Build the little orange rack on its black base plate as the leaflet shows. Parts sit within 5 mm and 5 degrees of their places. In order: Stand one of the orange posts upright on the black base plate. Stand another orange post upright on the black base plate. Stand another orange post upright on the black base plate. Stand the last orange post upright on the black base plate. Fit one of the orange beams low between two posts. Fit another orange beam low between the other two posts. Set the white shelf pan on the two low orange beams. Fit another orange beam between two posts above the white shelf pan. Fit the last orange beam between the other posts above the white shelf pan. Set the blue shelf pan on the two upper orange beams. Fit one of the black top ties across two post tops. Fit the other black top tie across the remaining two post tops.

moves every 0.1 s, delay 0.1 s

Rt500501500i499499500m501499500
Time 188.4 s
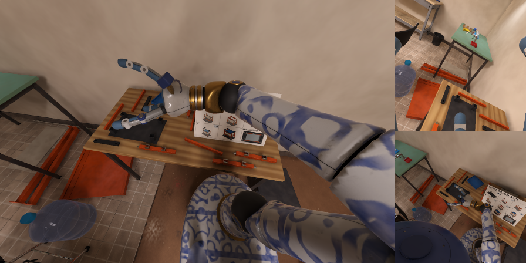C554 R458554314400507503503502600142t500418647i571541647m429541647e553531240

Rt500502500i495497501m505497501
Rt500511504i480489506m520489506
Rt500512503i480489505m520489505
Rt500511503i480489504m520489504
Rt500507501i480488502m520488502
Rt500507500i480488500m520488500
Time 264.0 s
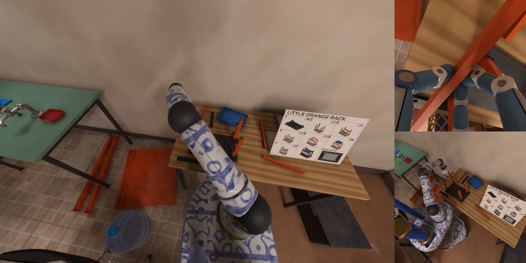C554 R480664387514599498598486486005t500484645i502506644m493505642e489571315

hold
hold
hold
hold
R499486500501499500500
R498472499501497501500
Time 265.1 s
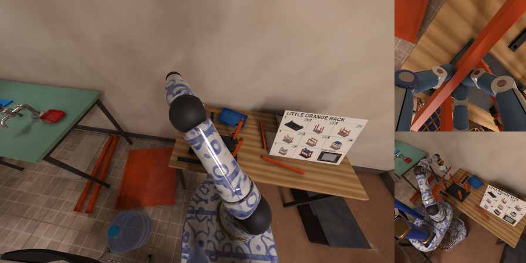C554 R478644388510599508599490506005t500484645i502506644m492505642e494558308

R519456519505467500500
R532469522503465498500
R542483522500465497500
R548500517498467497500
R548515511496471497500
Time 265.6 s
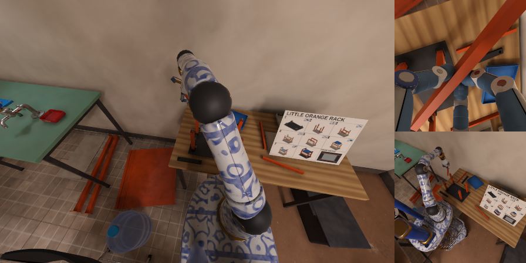C554 R490625398502598518579487560005t500484645i502506644m492505642e508550308

R545526505495476497500
R542533501494479497500
R538537497493482498500
R535540493494484498500
R531542490494487499500
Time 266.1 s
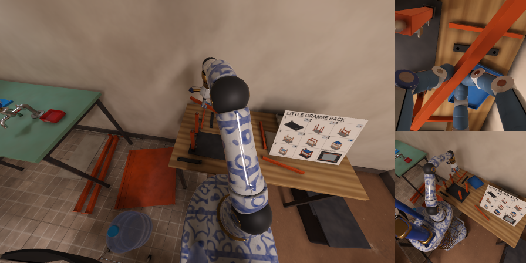C554 R513639401500600509545492589005t500484645i502506644m492505642e519553317

R528543488495489499500
R525543488497493499500
R520541487
R515533489
R510524491
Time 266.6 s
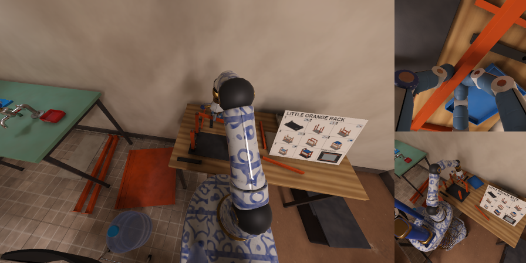C554 R528662395500600502529498596005t500484645i502506644m492505642e525558324

R505512495
hold
hold
hold
hold
R498499494498497501500
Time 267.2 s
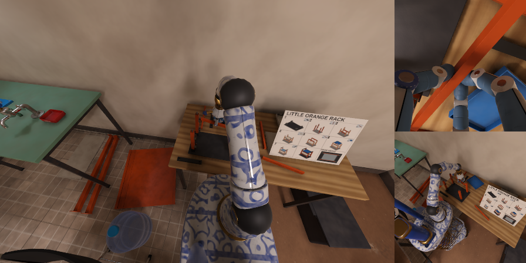C554 R530669392500600502529498596005t500484645i502506644m492505642e526559325

R496500487497495502500
R497500485497494501500e499496496
R498499487497495501500e498496496
R500500488498496501500
R502500489499495500500
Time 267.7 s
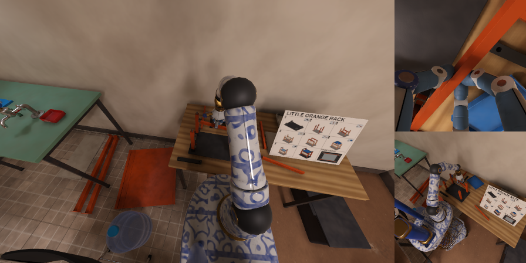C554 R529669387499600498522503598005t500484645i502506644m492505642e526557323

R501500490500493500500
R499500491500492500500
R499502493499494500500
R498505496499496500500
R498510499
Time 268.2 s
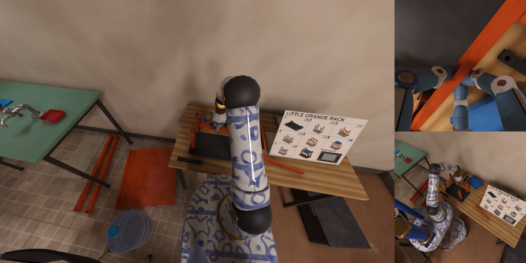C554 R529670382499600497510503599005t500484645i502506644m493505642e527555321

R499512500
R499513500
R499513500
R500508500
hold
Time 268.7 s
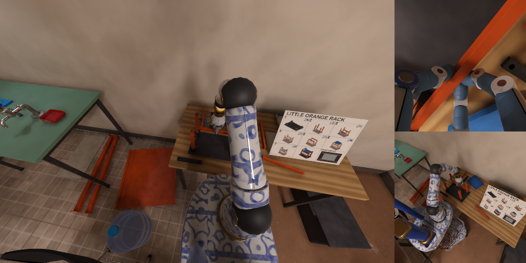C554 R529676381499600496509504600005t500484645i502506644m492505642e527558324

hold
Rt500521488i479484481m521487484
Rt500508497i492494495m508495496
Rt500499500i501500500m499500500
Rt500499500i501501500m499501500
Rt500499500i501501500m499501500
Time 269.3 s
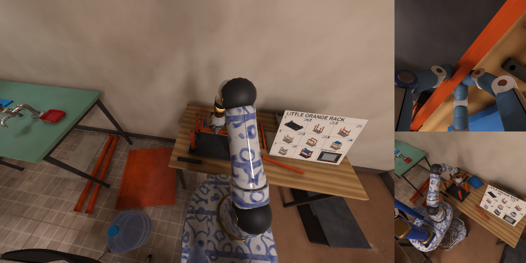C554 R529676381499600496509504600007t500483646i503507644m492506643e527558324

Rt500498499i501501499m499501499
R500500500501500500500t500494500i507503500m495503501
Rt500490500i518506501m491504502
R500500500t500492501i517505502m490505503
Rt500497501i512503502m492504503
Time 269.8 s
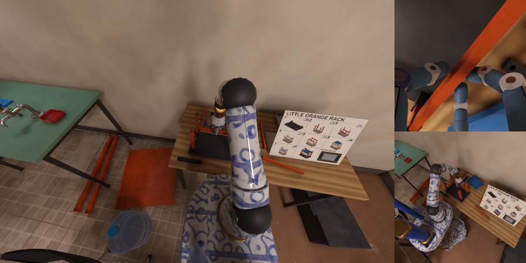C554 R529677381499600497509503600025t500474646i514511645m485510644e527558324

Rt500501500
Rt500502500m497501501
hold
hold
R500487500m499500500
R501474501500501500500
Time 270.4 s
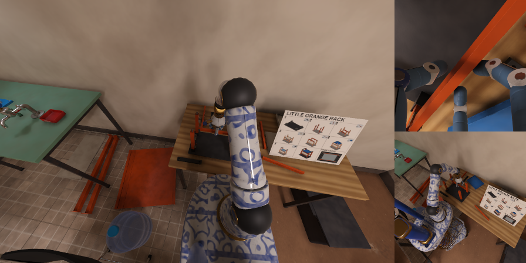C554 R529677381499600497509503600035t500474646i522513646m478513647e527558324

R502463502501505498500
R505457504501510496500
R515454509503516493500
R525457513505521492500
R532461513506524492500
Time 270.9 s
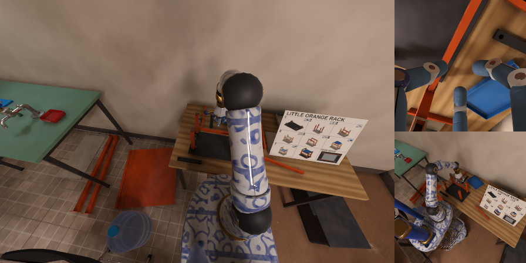C554 R534655385506600501527498596035t500474646i522513646m478513647e525550316

R538466512507524492500
R543470510509524492500
R546475507510525493500
R549480504511526495500
R552487502512525495500
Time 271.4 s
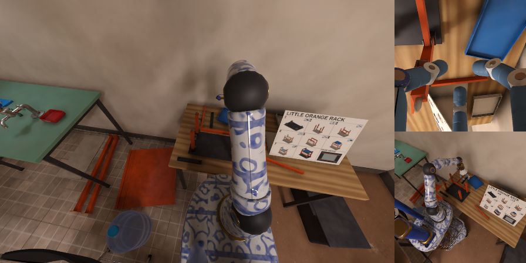C554 R556639390520597510566479572035t500474646i522513646m478513647e525546311

R553494500513525496500
R553501498514525498500
R552508497515524499500
R550516496515524500500
R548523496515523501500
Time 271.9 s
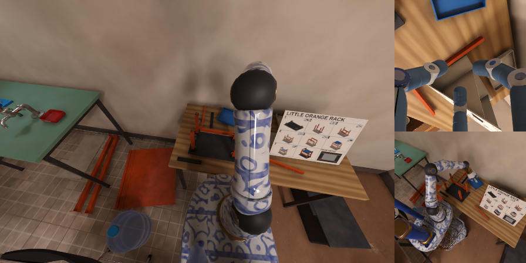C554 R584639391531592522589464528035t500474646i522513646m478513647e530545312

R545529497516522502500
R539534498515521503500
R532535499514519503500
R523531500511514503500
R514524500508509502500
